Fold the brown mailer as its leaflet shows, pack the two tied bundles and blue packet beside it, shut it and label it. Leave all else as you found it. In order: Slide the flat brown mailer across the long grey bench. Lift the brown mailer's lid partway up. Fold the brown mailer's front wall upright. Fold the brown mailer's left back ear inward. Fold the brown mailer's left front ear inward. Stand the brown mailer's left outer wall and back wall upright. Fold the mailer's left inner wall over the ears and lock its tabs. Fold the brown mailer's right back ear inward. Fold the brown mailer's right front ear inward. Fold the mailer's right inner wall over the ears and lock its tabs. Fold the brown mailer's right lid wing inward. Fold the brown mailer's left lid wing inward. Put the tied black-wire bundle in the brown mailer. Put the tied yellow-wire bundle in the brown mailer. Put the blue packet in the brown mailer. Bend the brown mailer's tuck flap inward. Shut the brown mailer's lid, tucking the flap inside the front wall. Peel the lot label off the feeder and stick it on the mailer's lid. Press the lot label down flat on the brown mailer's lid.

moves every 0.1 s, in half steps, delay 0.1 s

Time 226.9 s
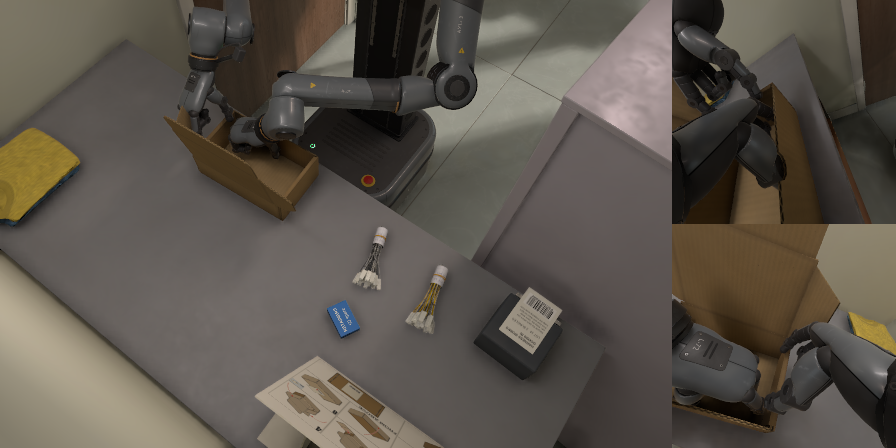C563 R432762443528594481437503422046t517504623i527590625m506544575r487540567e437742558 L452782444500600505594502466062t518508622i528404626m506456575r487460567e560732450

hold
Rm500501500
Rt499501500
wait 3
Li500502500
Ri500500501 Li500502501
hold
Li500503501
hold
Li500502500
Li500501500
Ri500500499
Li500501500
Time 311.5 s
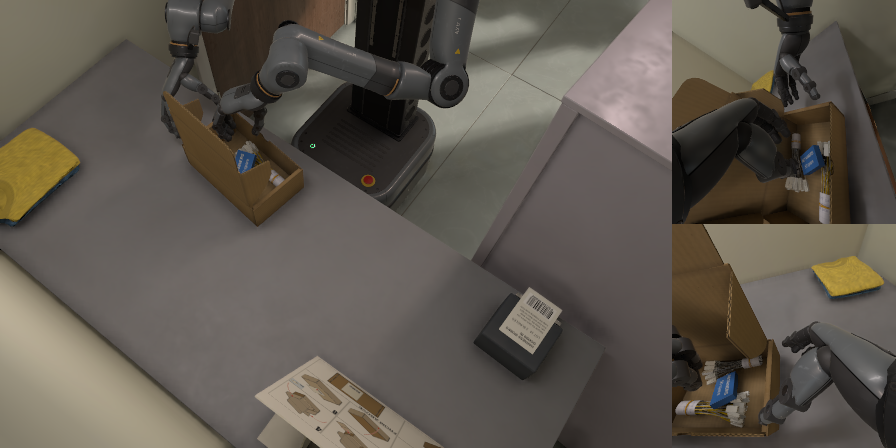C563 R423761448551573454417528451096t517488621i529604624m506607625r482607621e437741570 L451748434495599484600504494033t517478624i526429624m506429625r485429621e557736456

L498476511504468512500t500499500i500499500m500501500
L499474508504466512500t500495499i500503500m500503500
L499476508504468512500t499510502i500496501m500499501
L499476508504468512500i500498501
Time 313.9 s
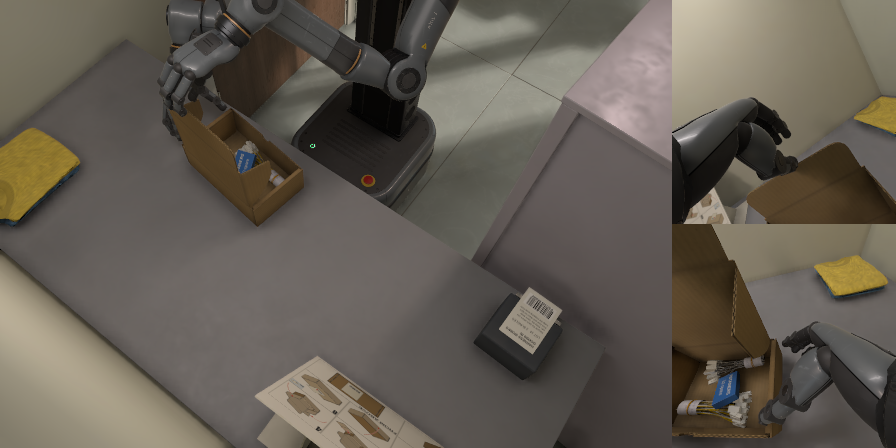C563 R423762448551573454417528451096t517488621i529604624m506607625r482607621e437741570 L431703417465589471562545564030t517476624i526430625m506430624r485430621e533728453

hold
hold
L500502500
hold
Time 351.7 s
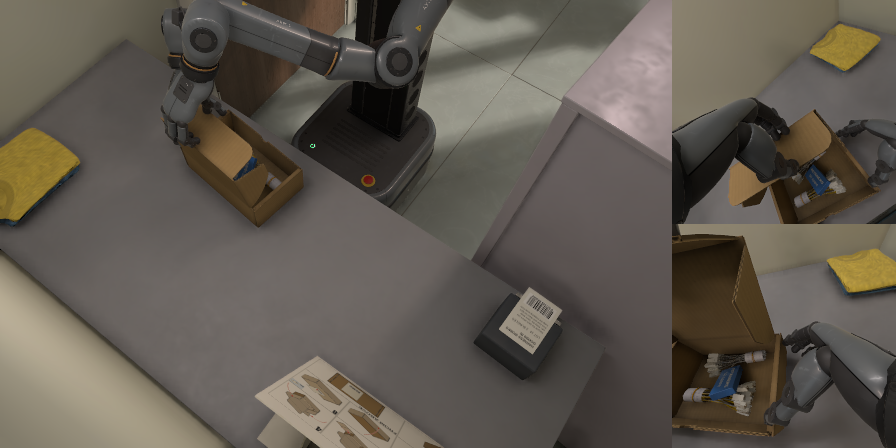C563 R423765446556572459422530445096t511489621i529606623m506607625r482607621e435740567 L432724420513597521567476571043t517481623i526423625m506421625r485423621e525707441

Rt500504501 Lt501494499
Rt501504501i500501500 Lt501495499m500502501
Rt501504501
Rt501503501
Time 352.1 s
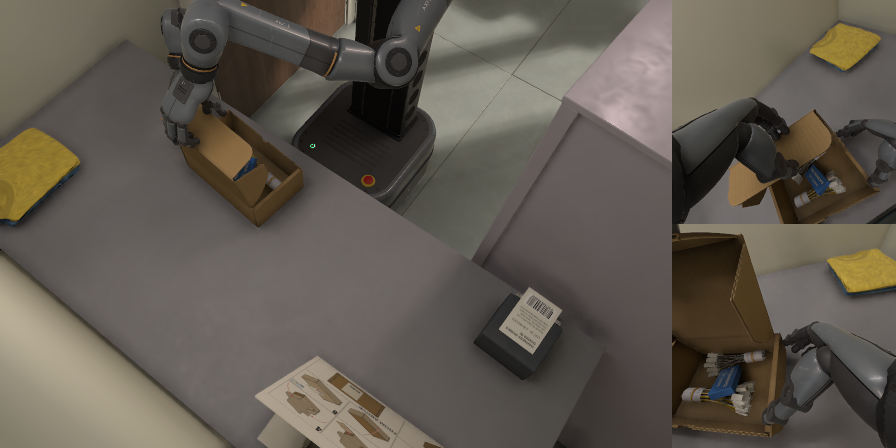C563 R423765446556572459422529445096t514489621i529607623m506607625r482607621e435740567 L432725420513597521567475570043t517482623i526423624m506422624r485423621e525706441

Rt501503501 Lt501495500
Rt502503501 Lm500501502
L500512503
hold
Rt501504501
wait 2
Rt501503500 Lm500499501
hold
Rt501503501
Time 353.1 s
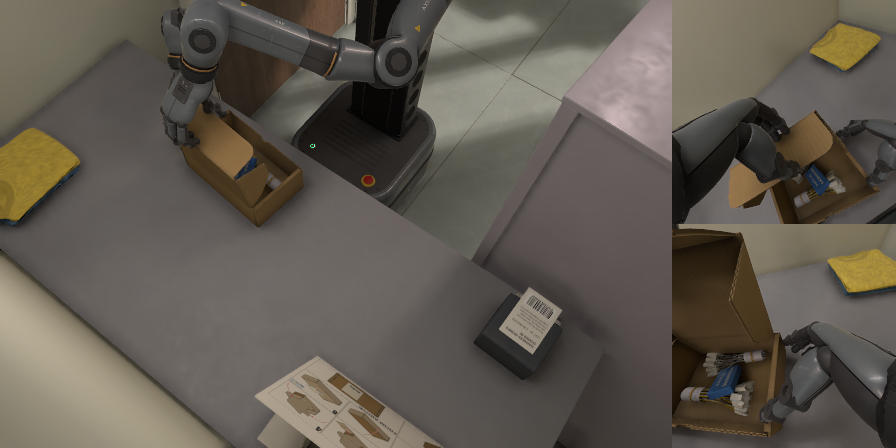C563 R423766446556572459422529444096t518490622i529607623m506607625r482607621e435740567 L432725420513597522567475570044t517484624i526423624m506424624r485423621e525706441

Lt501494499
Lm500498501
hold
Lm500498502
Rt499503500
Rt499502500
hold
Rt499503501
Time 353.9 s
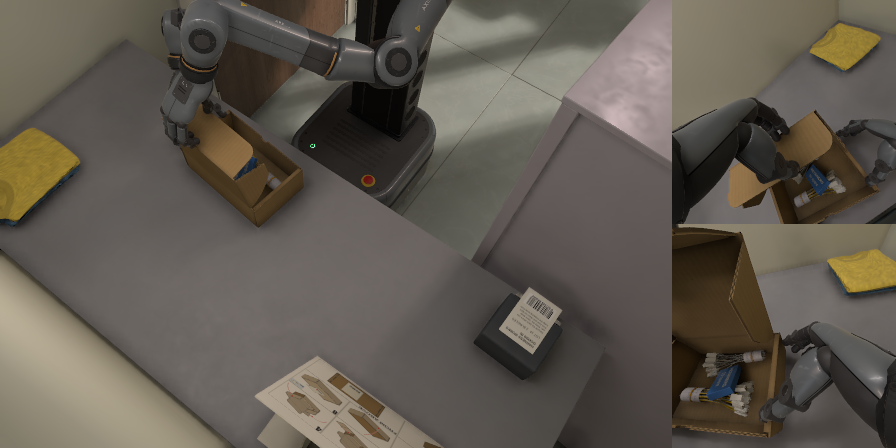C563 R423766446556572459422529444096t518490622i529607623m506607625r482607621e435740567 L432725420513597522567475570044t517483624i526423624m506423625r485423621e525706441

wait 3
Rt498503500 Lm500497501
hold
Rt498502500
Lm500498502
hold
Lt500495499
hold
Lt500496499
hold
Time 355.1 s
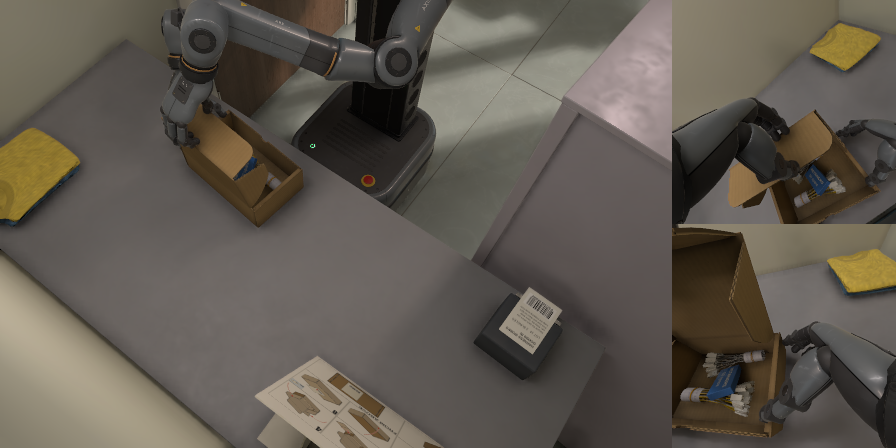C563 R423766446556572459422529445096t517490622i529607623m506607625r482607621e435740567 L432725420513597521567475571044t517483623i526423624m506423624r485423621e525706441

hold
Lt501496500
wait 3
R499510498500500503500 L498490501m500497502
R497516500498498504500 L497468500
R498520501499498506500 L495452496t500497500m500499500
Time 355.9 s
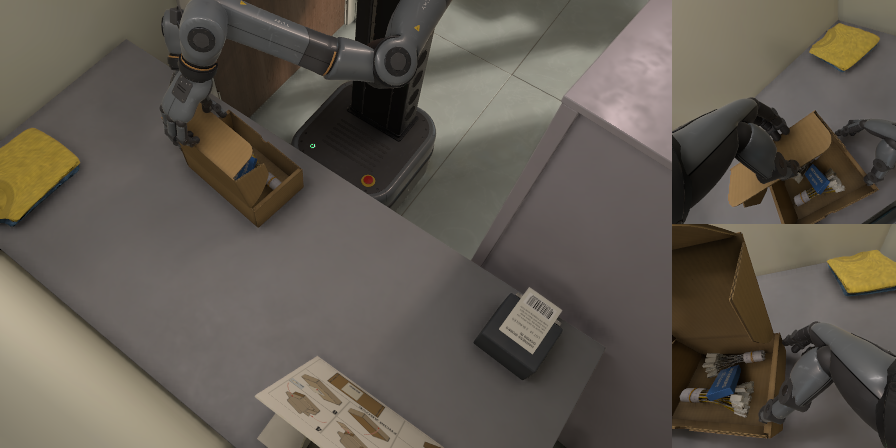C563 R423766446556572459422528444096t519488621i529607623m506607625r482607621e435740568 L432721421514597522567474570042t517481623i526423624m506421626r485423621e524705440

R498522501499500506500 L495450494m500502498
Rt494505501 L486468481t500502500
R503520500t492506501 L476490470t500504500
Rt490506500 L480502475
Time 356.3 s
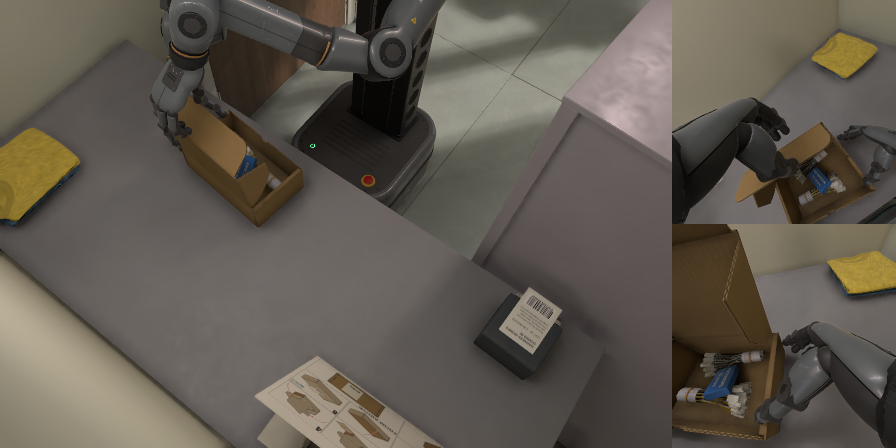C563 R422767446555572459422527443096t522487621i529607623m506607625r482607621e435740568 L430714418514596523566474570041t517480623i526423624m506423624r485423621e521700440

R504518499
Rt488507500
Rt488507501
R501520502t488507501
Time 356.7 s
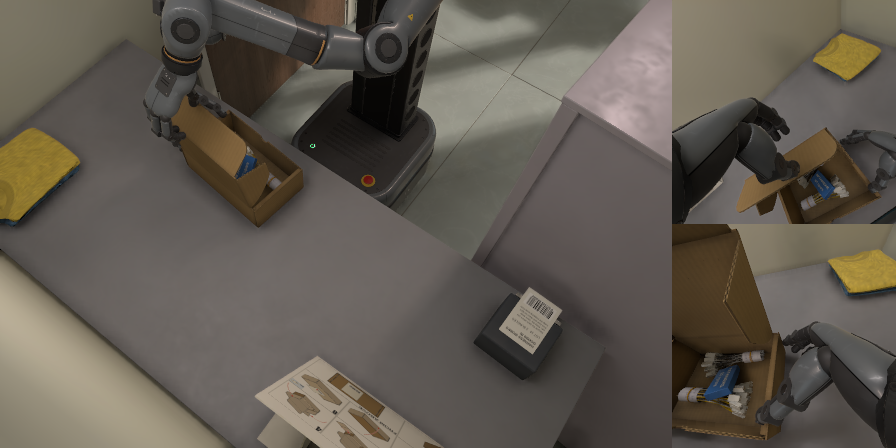C563 R423766446556572459422528443096t521487621i529607623m506607625r482607621e435740568 L428714416514596523567474570044t517483623i526423624m506423624r485423621e519698440

R501520502t487506500
Rt487507500
Rt486508500
L491510491502498499500
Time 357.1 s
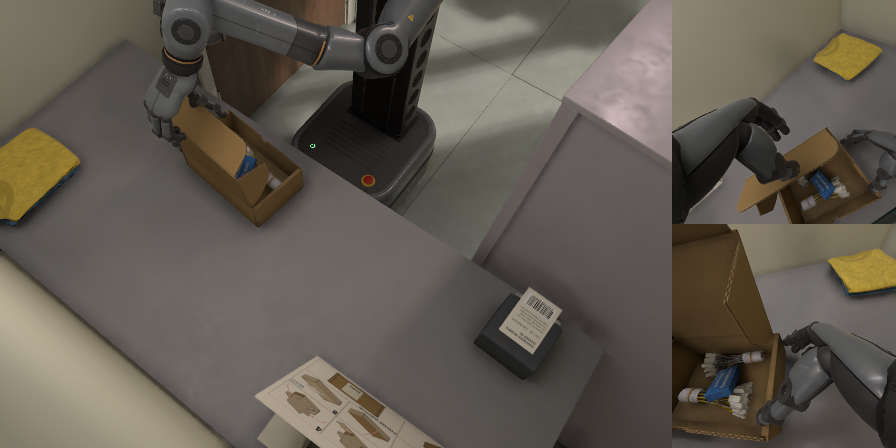C563 R423766445556572459422528444096t520487621i529607623m506607625r482607621e435740567 L428715416513596523566474570044t517483623i526423624m506423624r485423621e519698440

Rt486507500 L481522477503498498500
Rt486507500 L473528470504498495500
Rt486507500 L473530470505500494500
Rt485507500 L487528485
